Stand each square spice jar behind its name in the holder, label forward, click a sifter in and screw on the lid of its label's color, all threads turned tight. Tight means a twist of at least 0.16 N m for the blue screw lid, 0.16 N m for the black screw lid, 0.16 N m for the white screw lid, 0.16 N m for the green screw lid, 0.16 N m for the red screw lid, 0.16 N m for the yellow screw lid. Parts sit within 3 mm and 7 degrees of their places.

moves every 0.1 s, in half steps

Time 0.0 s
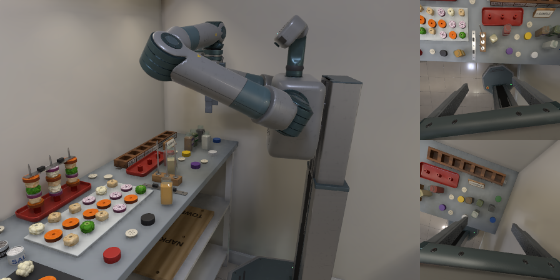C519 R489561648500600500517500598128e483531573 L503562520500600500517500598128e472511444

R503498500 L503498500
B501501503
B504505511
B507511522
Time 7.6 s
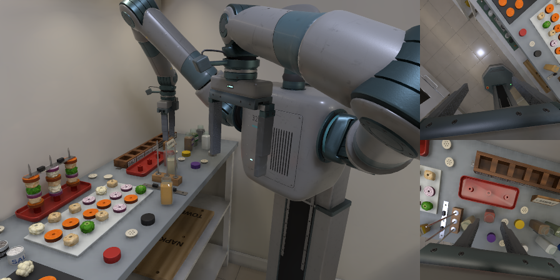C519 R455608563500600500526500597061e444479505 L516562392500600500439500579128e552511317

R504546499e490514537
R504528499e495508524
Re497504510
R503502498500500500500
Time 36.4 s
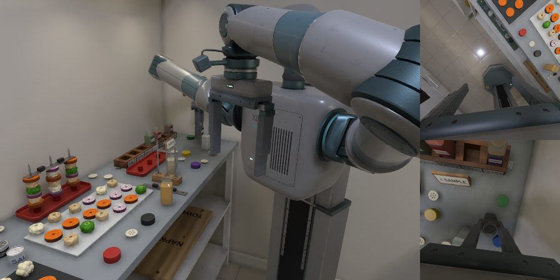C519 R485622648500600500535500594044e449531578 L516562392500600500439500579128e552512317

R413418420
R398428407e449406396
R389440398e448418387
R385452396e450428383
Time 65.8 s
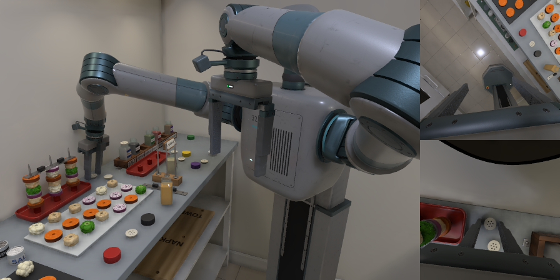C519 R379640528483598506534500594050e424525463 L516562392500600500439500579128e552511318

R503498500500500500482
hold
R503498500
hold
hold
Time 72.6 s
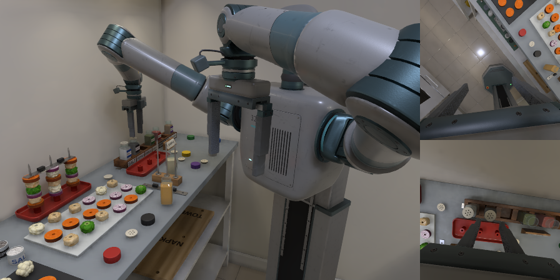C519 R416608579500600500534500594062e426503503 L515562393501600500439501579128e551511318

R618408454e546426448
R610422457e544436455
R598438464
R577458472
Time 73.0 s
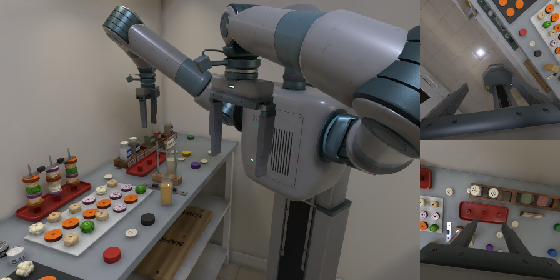C519 R434594572499600500534500594070e433491496 L516562392500600500439500579128e552511317

R559474478
R538486487
hold
hold
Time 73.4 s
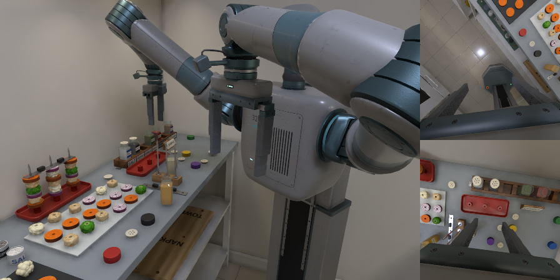C519 R441591570500600500534500594070e436488494 L516562392500600500439500579128e552511317

hold
hold
hold
hold
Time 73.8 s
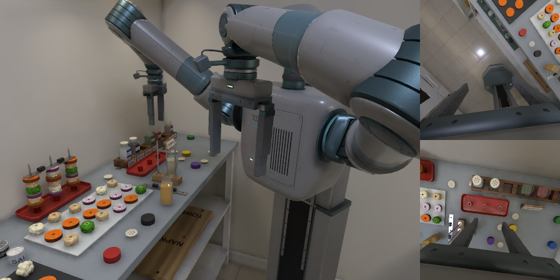C519 R441591570500600500534500594070e436488494 L516562392500600500439500579128e552511317

B494501503
B484502508
B472503514
B461504519
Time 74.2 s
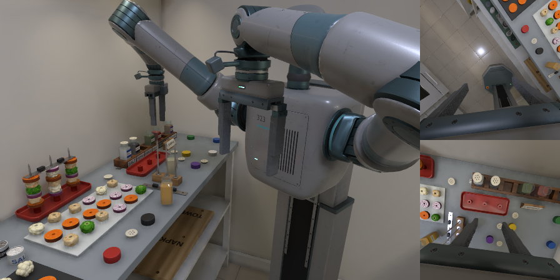C519 R444591570500600500531500595070e441488494 L524562394501600500437500577128e560511320

B452505523
B444505527
B439505530
B435505532
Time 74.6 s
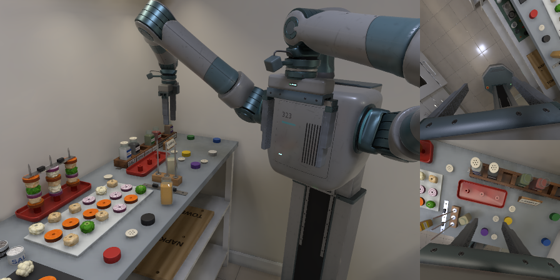C519 R455591573500600500525500597070e458488497 L548562403500600500431500573128e591511333

B433506533
B434506533
B436506532
B441505529
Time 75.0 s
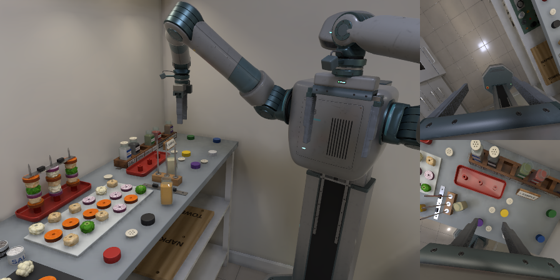C519 R471591577500600500514500599070e479488501 L581562419500600500424500565128e627511351

B447505526
B456504522
B466503517
B477502512
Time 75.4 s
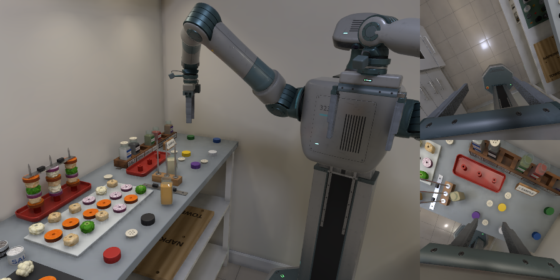C519 R478591581500600500509500600070e493488505 L597562429500600500420500560128e651511366

B488501506
hold
hold
hold
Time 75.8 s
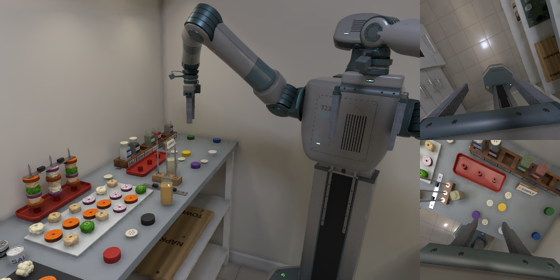C519 R479591581500600500507500600070e495488506 L599562430500600500420500559128e654512368

hold
hold
hold
hold
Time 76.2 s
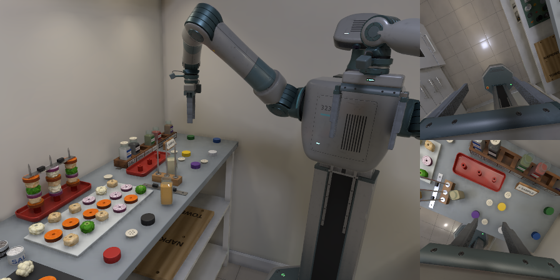C519 R479591581500600500508500600070e495488507 L600562431500600500420500560128e654511368

hold
hold
hold
hold
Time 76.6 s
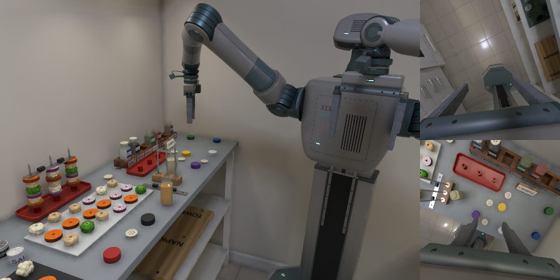C519 R479591581500600500507500600070e495488507 L599562430500600500420500559128e654511368

R496506485501498502500
R486516465501494504497
R474530435502486509500
R463540410499478516496
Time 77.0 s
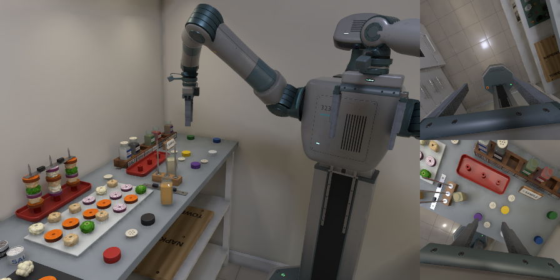C519 R476594575498600500503500600063e496489503 L599562430500600500420500560128e654511368

R456550391500472523500
R451556382499468528500
R451558382497468530500
R454556385496468528500e528492467
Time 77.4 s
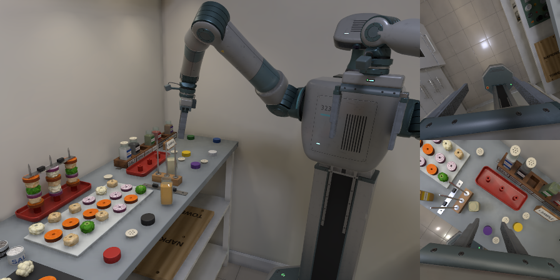C519 R468604557483599498486500599063e501488494 L600562430500600500420500560128e654511368

R459550398495472524500
R464544412496478518500
R472536433496484511500
R481530452
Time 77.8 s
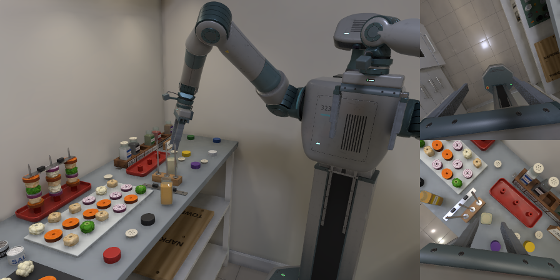C519 R462611543475597494474500597063e503489489 L600562430500600500420500560128e654511368

R490518473
R496508488500498503500
hold
hold
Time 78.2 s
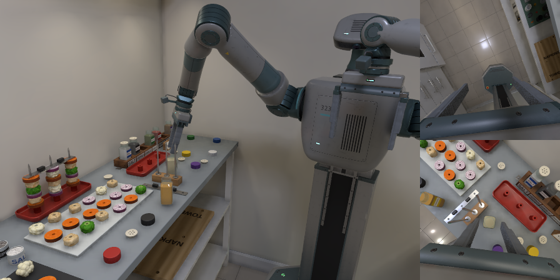C519 R461613540474596493473500596063e503491488 L599562430500600500420500560128e654511368

R503498500
hold
R503502500
R502522499
R500546500
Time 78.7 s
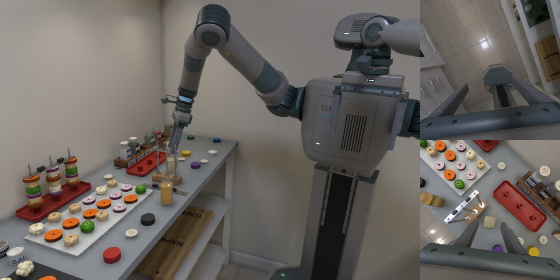C519 R461614540474596493473500596063e502491488 L600562430500600500420500559128e654511368

R500566500
R500574500
R501564502
R503546500
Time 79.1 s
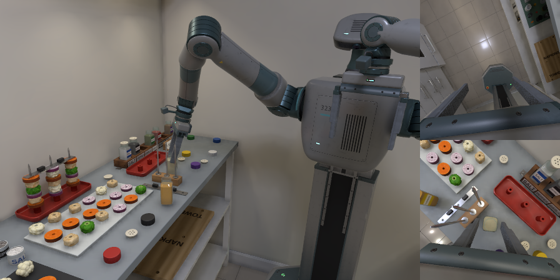C519 R461625540474596493473500596063e496500487 L599562430500600500420500559128e654511368

R503526500e484520505
Re492508503
hold
R503498500500500500475
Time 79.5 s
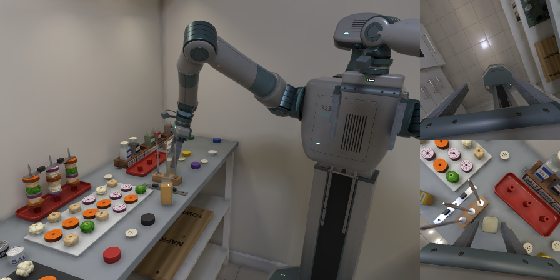C519 R461628540474596493473500596063e494502488 L600562430500600500420500560128e654511368

R503498500
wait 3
R503498500500500500492
hold
hold
R499480516500502500500
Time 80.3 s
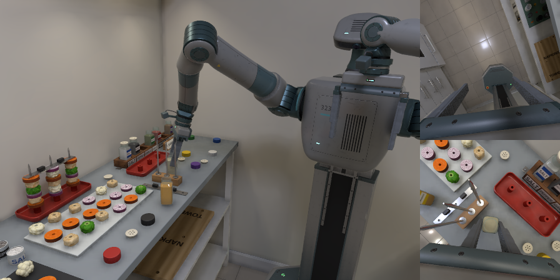C519 R461628540474596493473499596044e494502488 L599562430500600500420500560128e654511368

R492462536500508500500
R481442572500518500500
R468432604500530500500
R453428628498542501500
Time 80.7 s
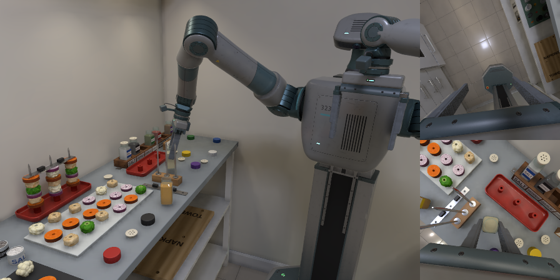C519 R458621549474596495481500598044e494497494 L600562430500600500420500560128e654511368

R440430640500552500500
R427432640501558502500
R415436636501560502500
R403442630501558502500
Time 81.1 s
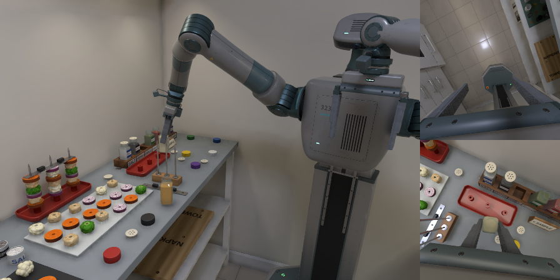C519 R447611570474597502510500600044e489497504 L599562431500600500420500559128e654511368

R394450625501552502500e451552554
R382468616501538502500e446562568
R376490605e444568582
R389524586501510502500e446574581
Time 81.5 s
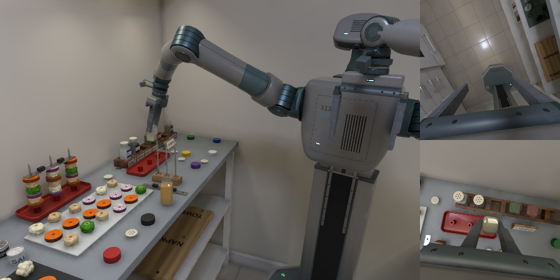C519 R428605589476597508533500594044e481506515 L599562430500600500420500559128e654511368

R410552563
R443564538
R469558518
R489538506
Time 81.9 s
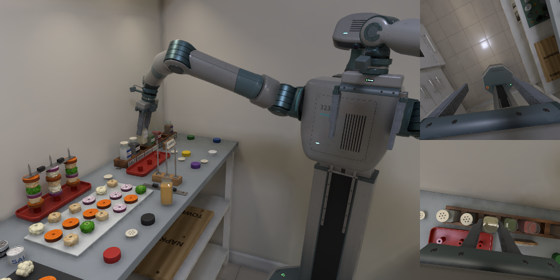C519 R417613597476597509534499594044e474516524 L599562431500600500420500559128e655511368

hold
hold
hold
hold
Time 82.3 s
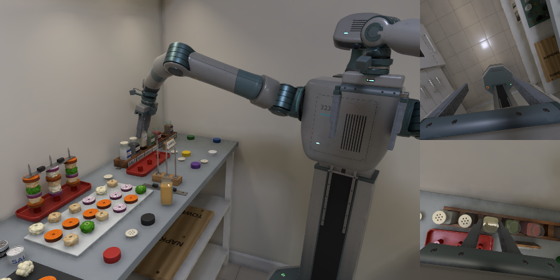C519 R416617597475596509534500594044e474518525 L600562430500600500420500560128e655511368

hold
R506500498
R509504498
R507514500
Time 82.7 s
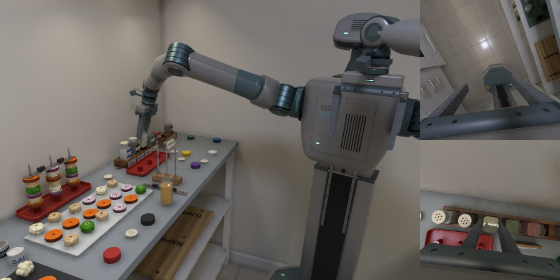C519 R416618597475596509534500594044e474518525 L599562430500600500420500560128e655511368

R506526501
R503536500
R503538500
R504534499e495516506
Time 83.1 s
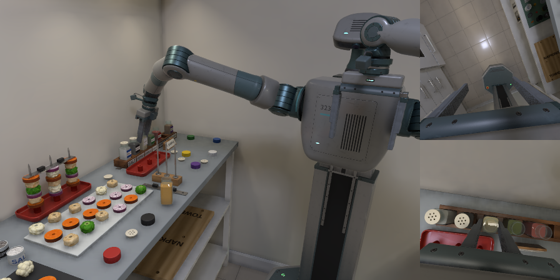C519 R416624597475596509534500594044e473521525 L599562430500600500420500559128e655511368

R504524499
R504514499
hold
hold
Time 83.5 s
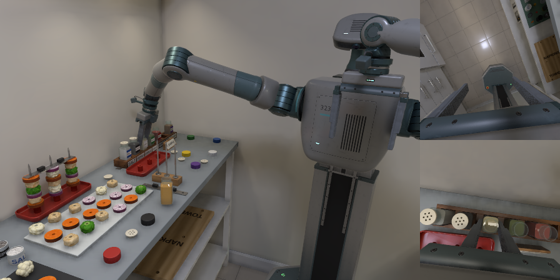C519 R416626597475596509534500594044e472522526 L599562430500600500420500559128e655511368

hold
hold
R503500500500500500510
R503500500500500500509
R503498500
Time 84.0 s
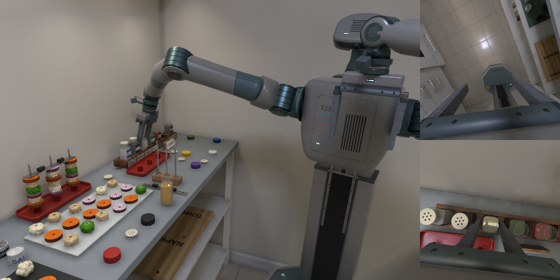C519 R416627597475596510534500594053e472522527 L599562430500600500420500559128e655511368

R503496500
R503482500
R503458500
R502426499
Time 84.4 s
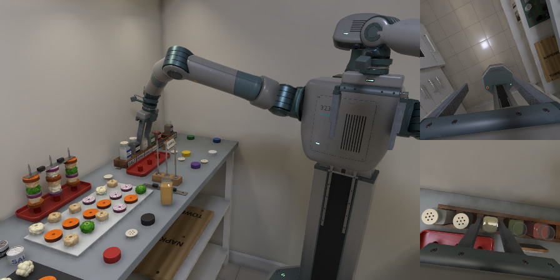C519 R416623597475596509534500594053e472521526 L599562430500600500420500560128e655511368

R503396498
R510388480500498500500e524446469
R520400450499496498500
R530430410498490497500
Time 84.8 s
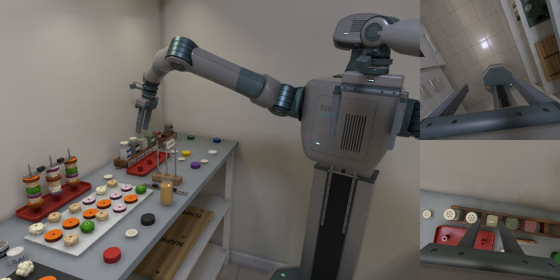C519 R418608593475596509533500594053e476513521 L600562430500600500420500559128e655511368

R534460372498486494500
R533482348497482490500
R528492334496480485500e541490384
R522498329495478484504e543496390
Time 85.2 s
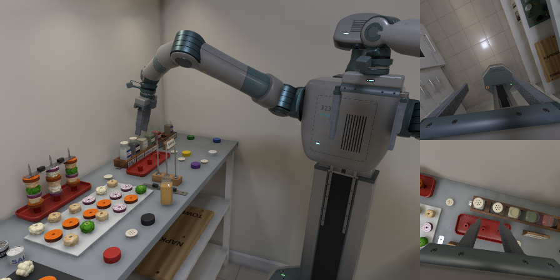C519 R422604569479598505524500597053e483508504 L599562430500600500420500559128e654511368

R519498328496476481500e542504396
R518500327496476481504e542512399
R521498327497476480500e542516403
R525498326497476480500
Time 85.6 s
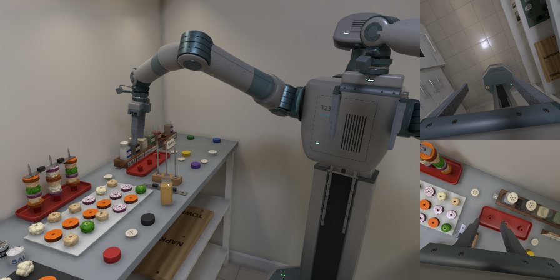C519 R425604542489599502511499599061e490509488 L599562430500600500420500560128e654511368

R531500327497476480500
R540500330498476484500
R552502336498478487500e567510410
R568504341498482491500e580504407
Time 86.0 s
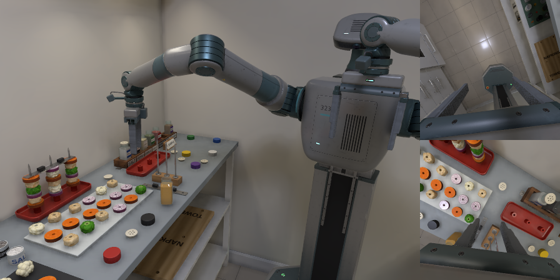C519 R431605515498600501498499600061e499511473 L599562430500600500420500560128e654511368

R584506349e594502405
R601510362e608500404
R619514376499498498500e618500407
R626518395499498498500e619500416
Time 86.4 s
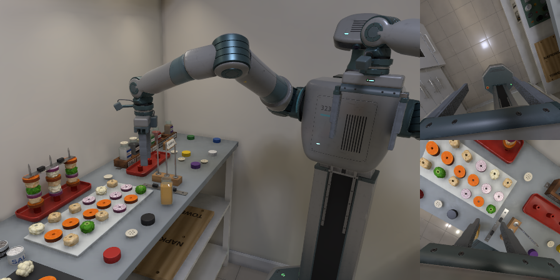C519 R447607493499600500494500600061e516511458 L600562430500600500420500559128e654511369

R624522415e613502428
R604526439
R578528461
R550524480
